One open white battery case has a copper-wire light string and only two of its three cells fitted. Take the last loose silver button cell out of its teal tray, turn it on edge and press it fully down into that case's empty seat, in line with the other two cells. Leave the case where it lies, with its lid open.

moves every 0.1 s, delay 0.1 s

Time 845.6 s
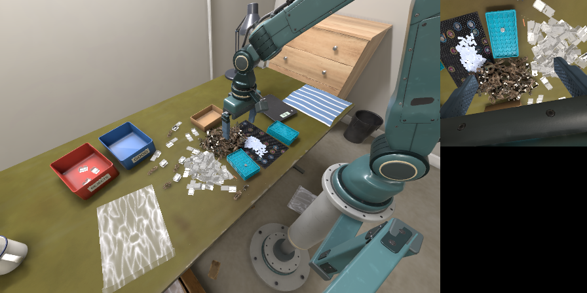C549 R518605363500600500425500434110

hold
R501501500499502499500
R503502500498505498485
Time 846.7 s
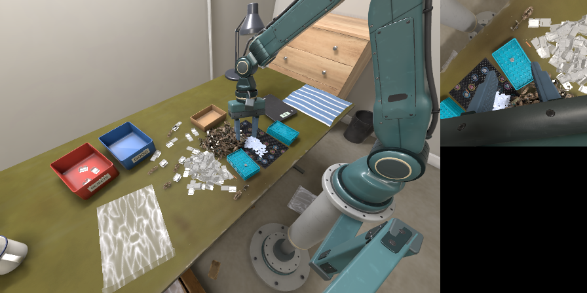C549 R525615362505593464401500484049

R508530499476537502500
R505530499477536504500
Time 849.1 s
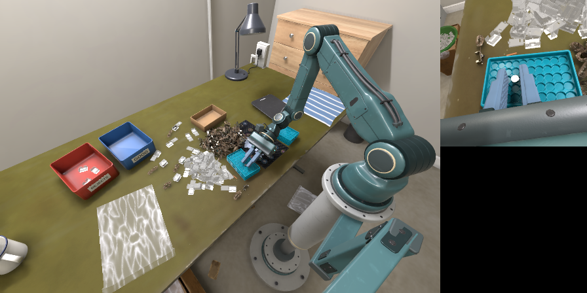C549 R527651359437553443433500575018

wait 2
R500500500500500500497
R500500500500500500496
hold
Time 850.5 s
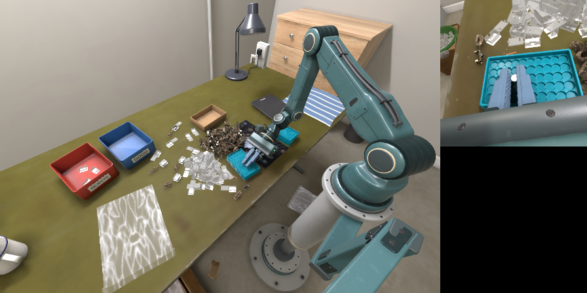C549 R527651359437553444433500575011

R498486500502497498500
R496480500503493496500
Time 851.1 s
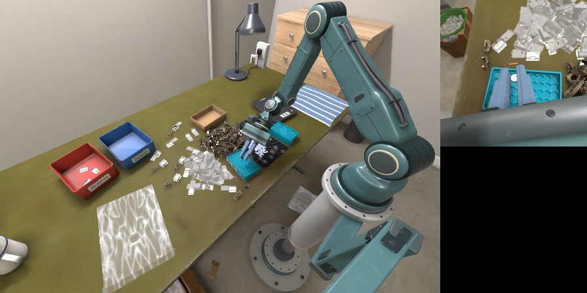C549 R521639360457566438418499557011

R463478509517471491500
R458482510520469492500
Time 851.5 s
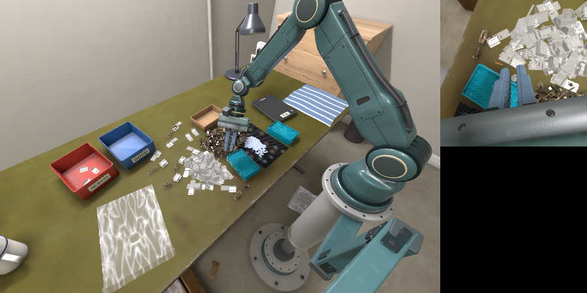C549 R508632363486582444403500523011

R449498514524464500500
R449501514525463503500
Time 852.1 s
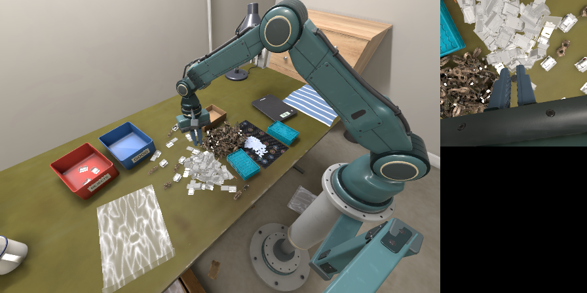C549 R475633372504600492416499446011

R458521516517469514500
R463524515514471514500
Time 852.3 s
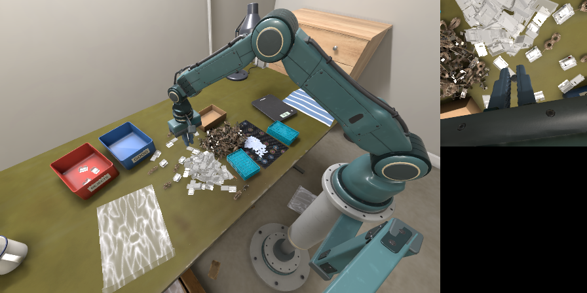C549 R468636374498600501426500432011

R468526512511475514500
R475526510508479512500
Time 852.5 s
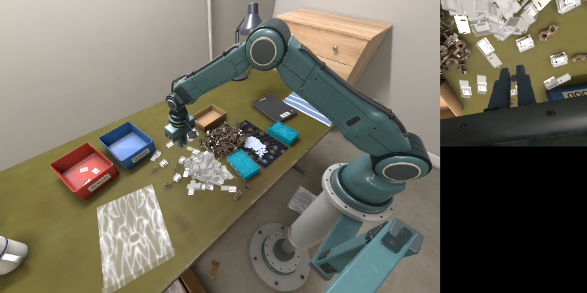C549 R460642377486598510444500417011

R483526507506484510500
R490524506504489507500
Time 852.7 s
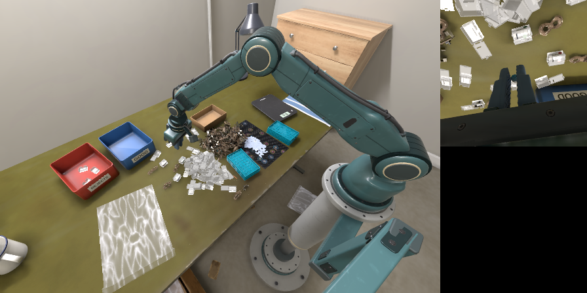C549 R456645378479597512452500412011

R495517503
R498511501500498502500
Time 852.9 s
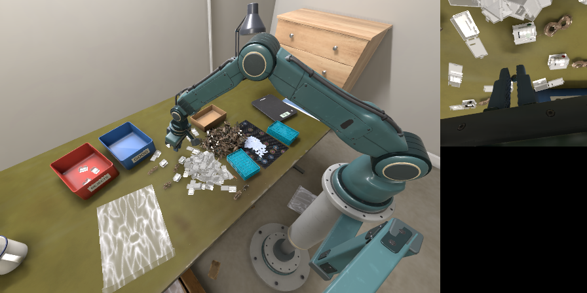C549 R455650379474596512458501409011

R499505500
R501503500
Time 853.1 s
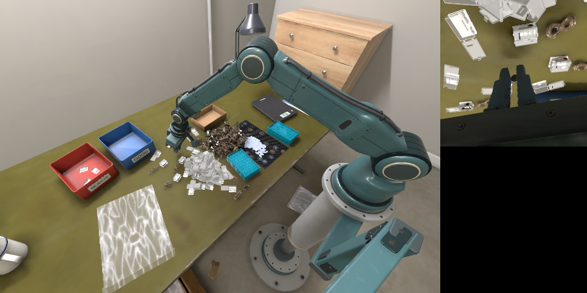C549 R454652379473596512459500409011

hold
hold
hold
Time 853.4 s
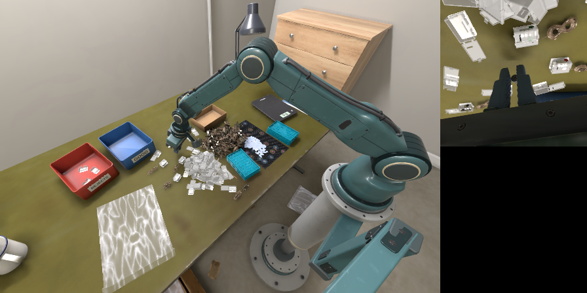C549 R454652379473596512459500409011

R500503500
R500507500
R500511500
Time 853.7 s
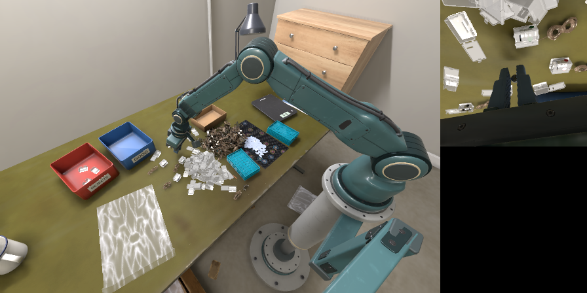C549 R454653379473596512459500409011

R500512500
R500512500
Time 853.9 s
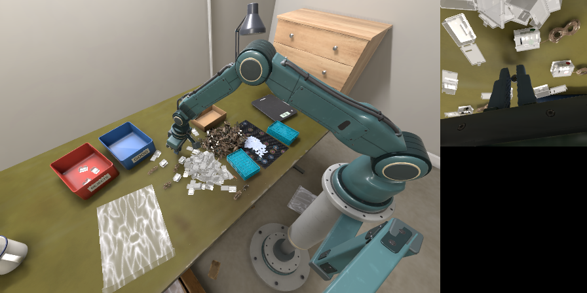C549 R454654379473596512459500409011

R500510500
R500506500
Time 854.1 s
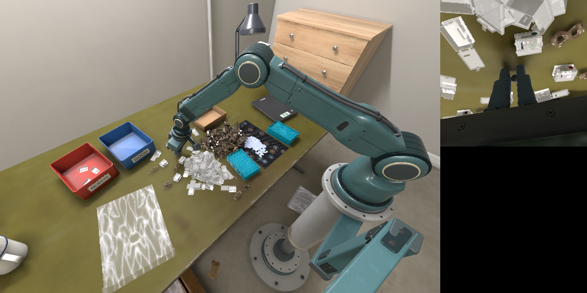C549 R454657379473596512459500409011

R500503500
hold
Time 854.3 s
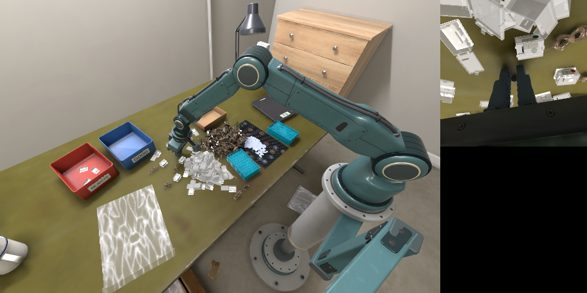C549 R454658379473596512459500409011

hold
R500501500
R500500500500500500508
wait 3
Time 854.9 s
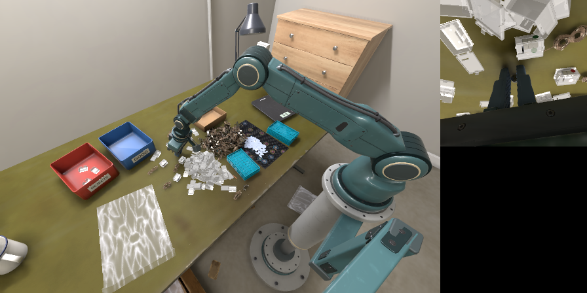C549 R454658379473596512459500409016

hold
hold
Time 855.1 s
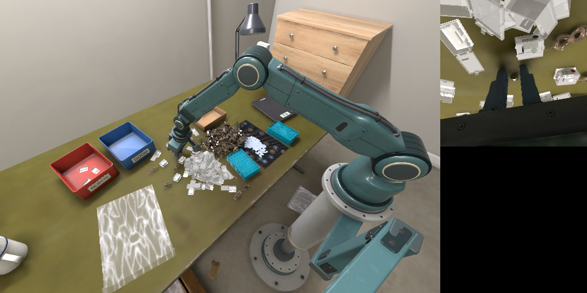C549 R454658379473596512459500409019

R500500500500501500500
R500499500499505498500
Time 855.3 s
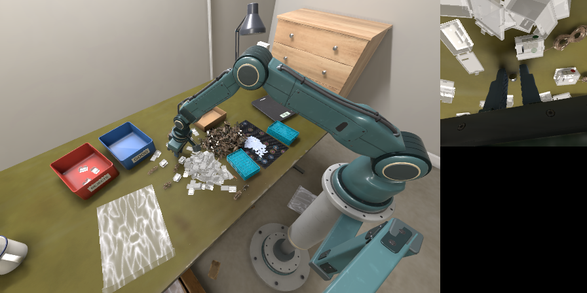C549 R454658379473596512458500409019

R499499500499510497500
R498498500497519495500
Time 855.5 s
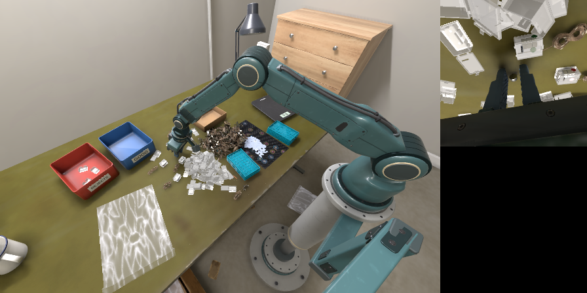C549 R454658379476596513453500412019

R497499500495528493500
R496498502493537492500
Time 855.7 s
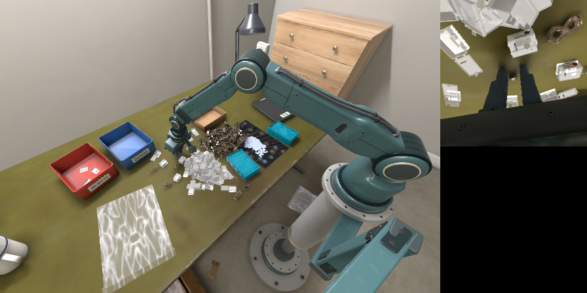C549 R454657379483598513438500422019

R496498502492542493500
R498498503491545494500
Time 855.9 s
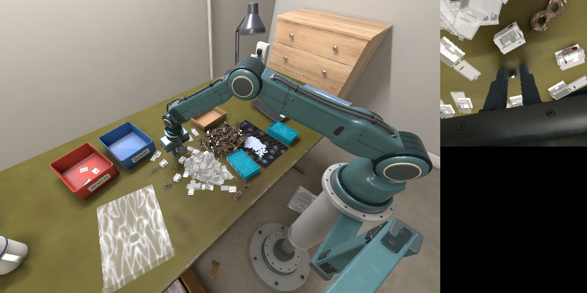C549 R453657380491599512419500442019

R499499504490548495500
R500500505491547497500
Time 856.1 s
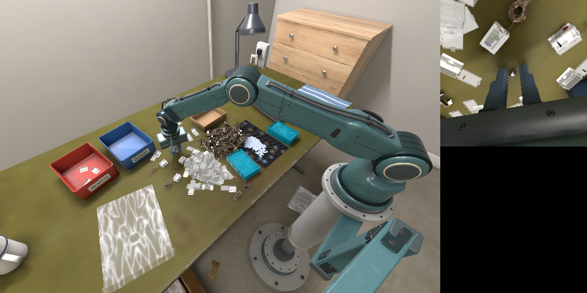C549 R452657380498600507404500471019

R501500505493545499500
R502500504496540500500
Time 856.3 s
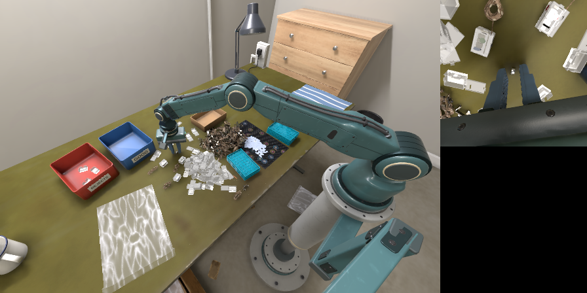C549 R453657381500600502400500501019

R502500504498535501500
R502500502499526501500
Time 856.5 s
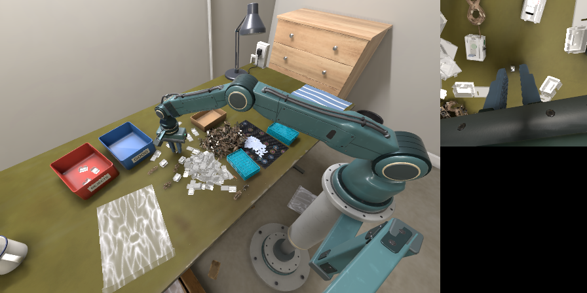C549 R453657382501600500403500526019

R502500501500517501500
R501500500500509500500
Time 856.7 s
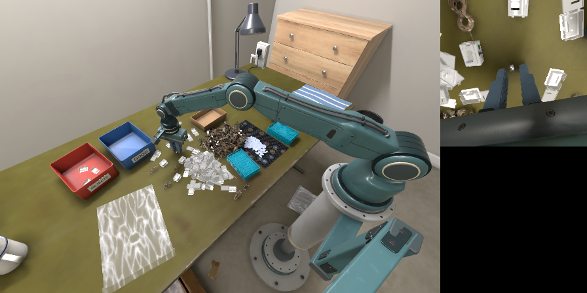C549 R454657382500600500408500538019

R500500500
hold
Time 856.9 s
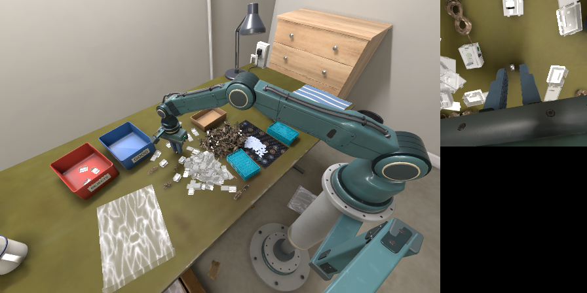C549 R453657382500600500409500541019

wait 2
R501500501
hold
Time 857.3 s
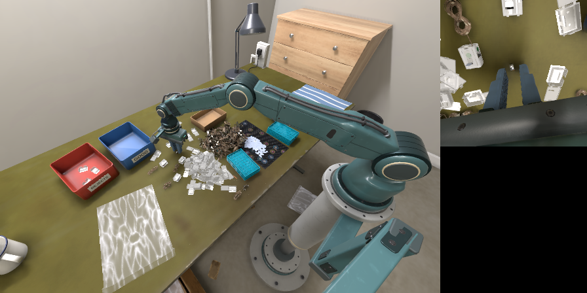C549 R454657382500600500409500541019

hold
R500500501
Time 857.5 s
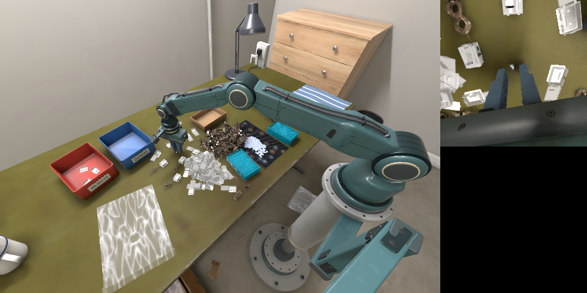C549 R454657383500600500409500541019

R500500501500500500497
hold
hold
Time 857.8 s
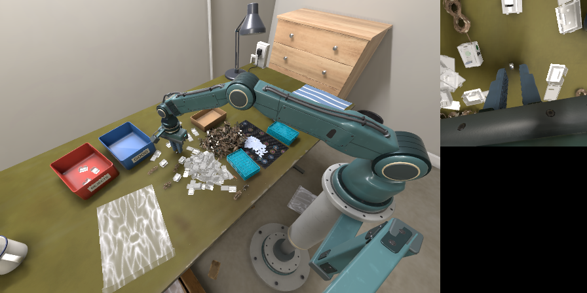C549 R454657383500600500409500541019

hold
R500500500500500500497
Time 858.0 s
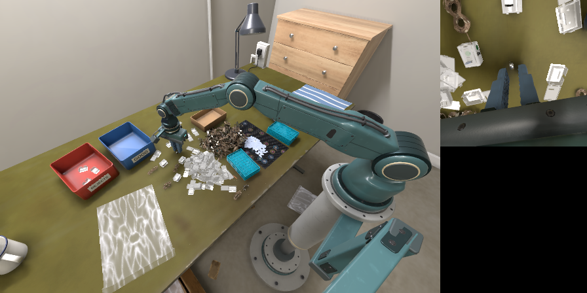C549 R454657383500600500409500541016

hold
R500500500500500500497
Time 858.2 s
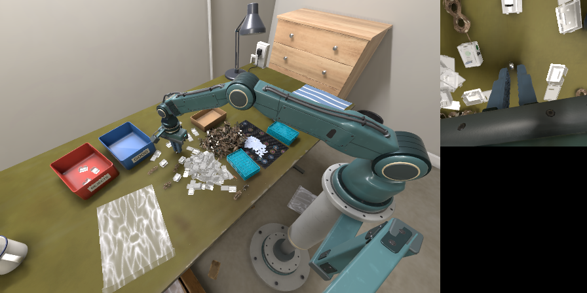C549 R454657383500600500409500541013

hold
R500500500500500500497
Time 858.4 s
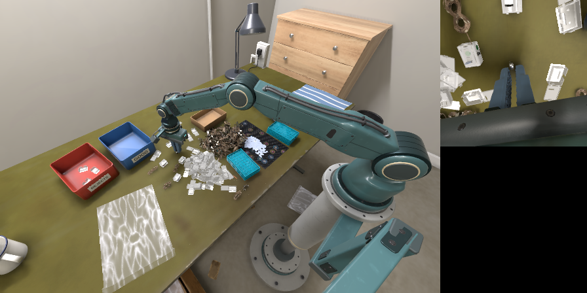C549 R454657383500600500409500541009

hold
hold
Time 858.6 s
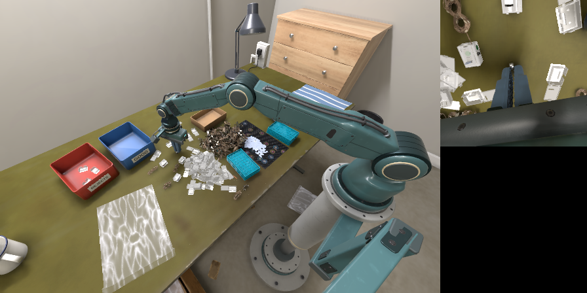C549 R454657383500600500409500541005

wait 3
R500496500
R500492501500498500500
R498487505502494499500
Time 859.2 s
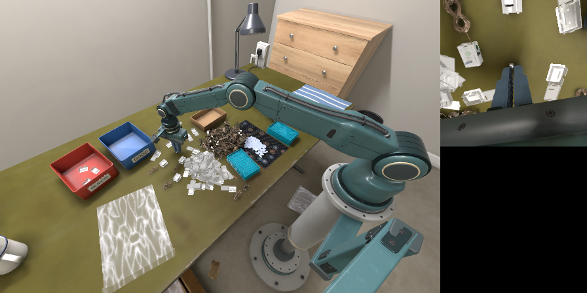C549 R454656383500600500409500541005

R497484511504488498500
R495482517507481498500
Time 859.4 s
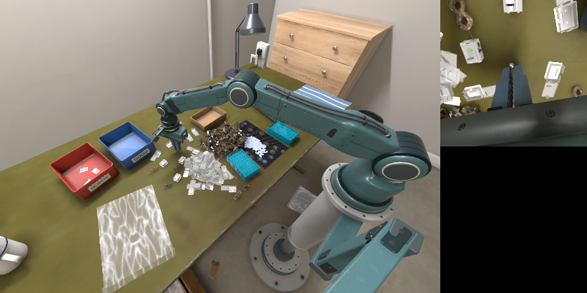C549 R454654384500600501408500538005

R494481524509475498500
R492484529511470499500
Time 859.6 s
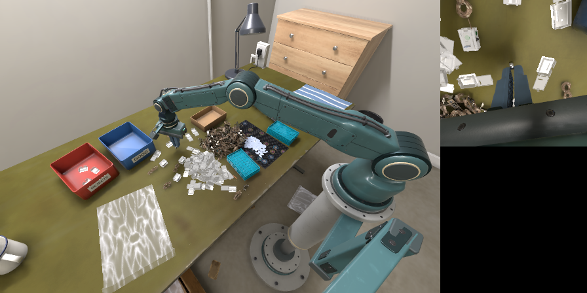C549 R452649388501600507403500523005

R491487533512467500500
R491490537514463501500
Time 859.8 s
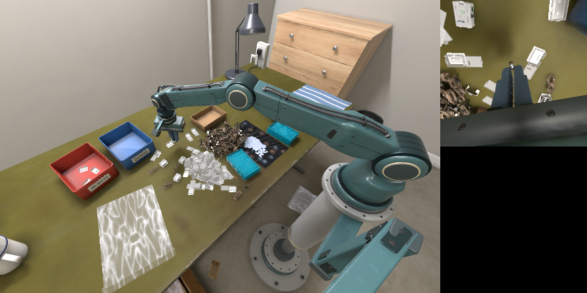C549 R451646394500599514400499502005

R490491538514461503500
R490494538514460505500
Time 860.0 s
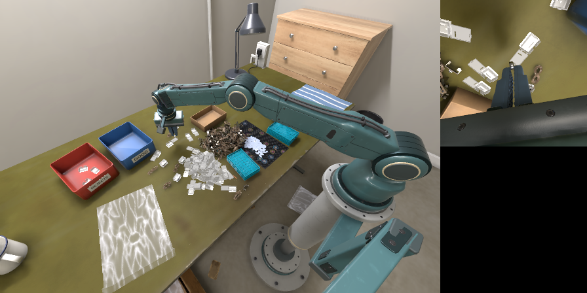C549 R449644401494597523403500476005

R491497537513461506500
R492501535511464507500
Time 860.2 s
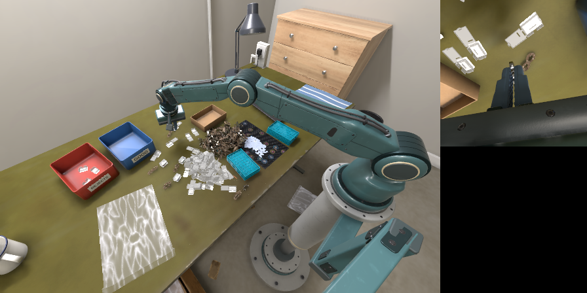C549 R447643407487595527410500457005

R492503532509467508500
R494506526507473508500
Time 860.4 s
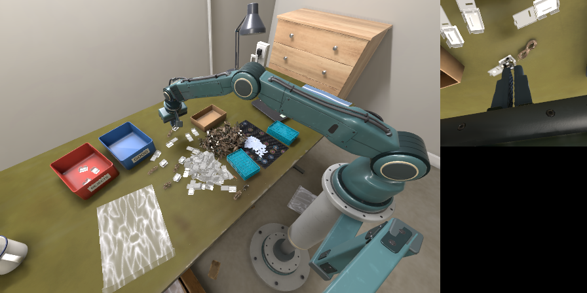C549 R446643414475592530424500435005

R496509520505478507500
R497510512503486504500
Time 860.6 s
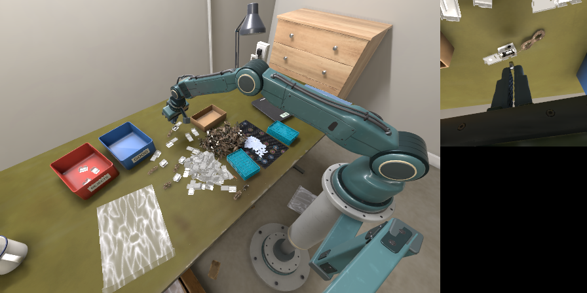C549 R444644420464589529438500422005

R499509507501493502500
R499505502500497501500
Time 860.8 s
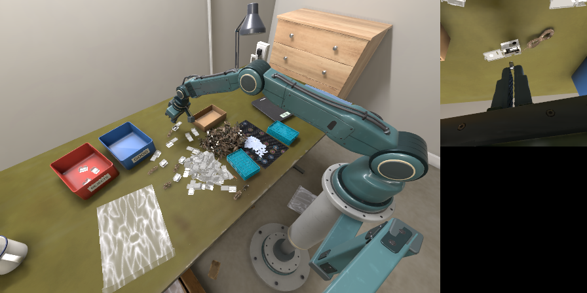C549 R444647423458587526448500415005

hold
R500500500500500500500
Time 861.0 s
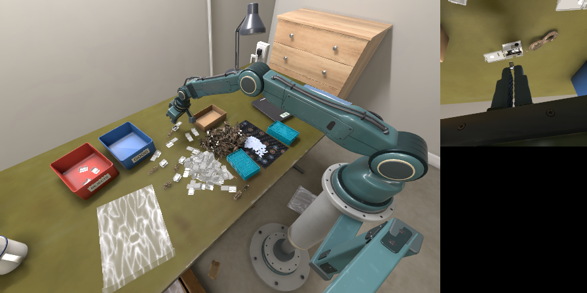C549 R444648423457586525449500414005

hold
R500500500
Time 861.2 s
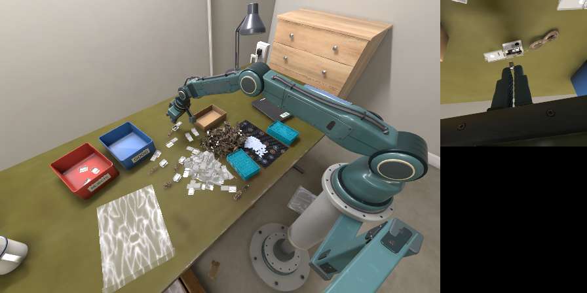C549 R444648423457587525449500414005

R500502501
R500508500
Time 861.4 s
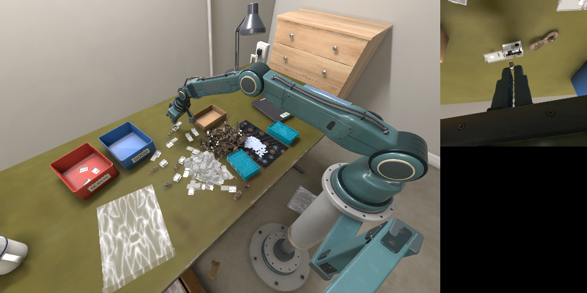C549 R444648423457587525449500414005

R500512500500501500500
R500511500
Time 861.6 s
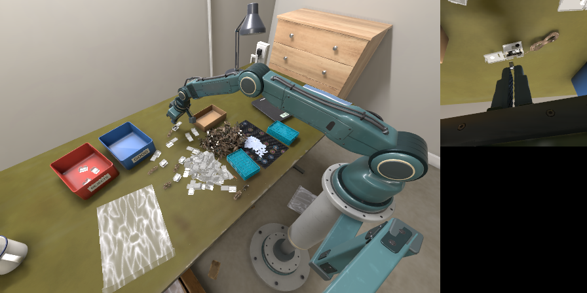C549 R444649423457587525449500414005

R500508500
R500505500
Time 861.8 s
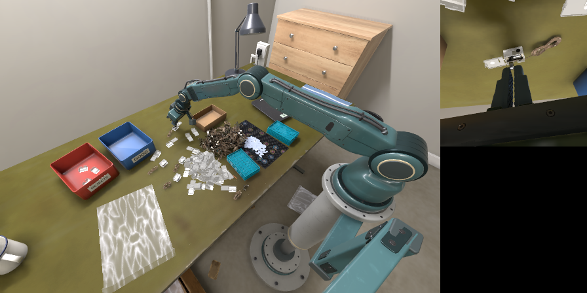C549 R444652423457587526448500414005

R500504500
R500503500
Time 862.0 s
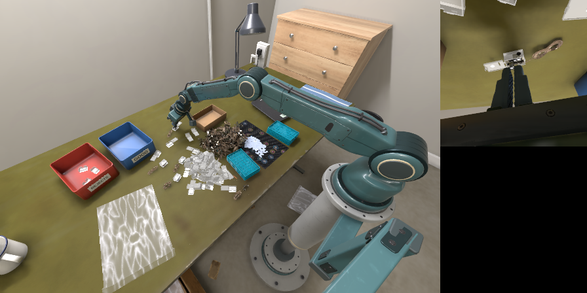C549 R444653423457587526448500414005

R500503500
R500503500
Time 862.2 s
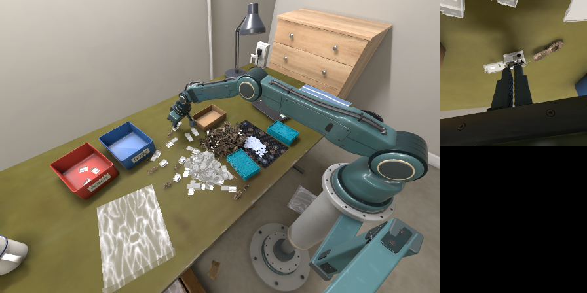C549 R444653423457587526448500414005

hold
hold
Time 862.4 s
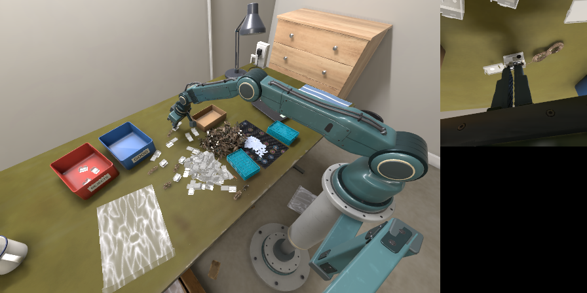C549 R444654423457587526448500414005

hold
R500501500500500500510
R500501500500500500507
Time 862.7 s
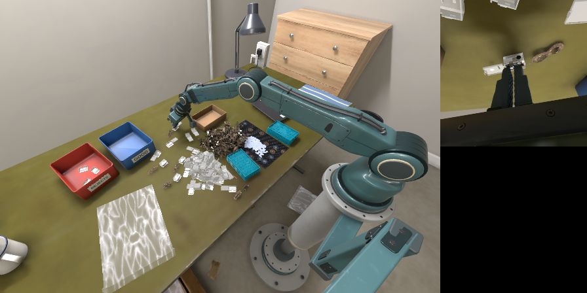C549 R444654423457587526448500414005

hold
R500500500
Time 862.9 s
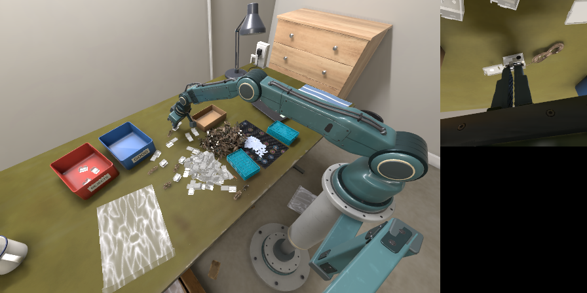C549 R444654423457586526448500414006

R500498500
R500495500
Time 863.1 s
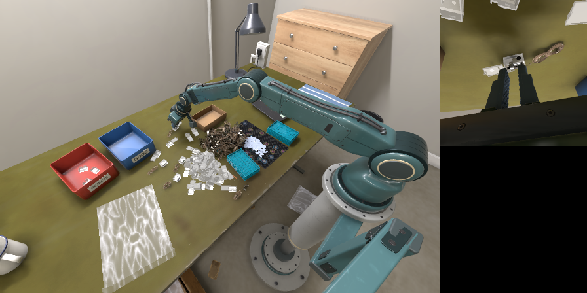C549 R444654423457587526448500414012

R499493499
R498493498
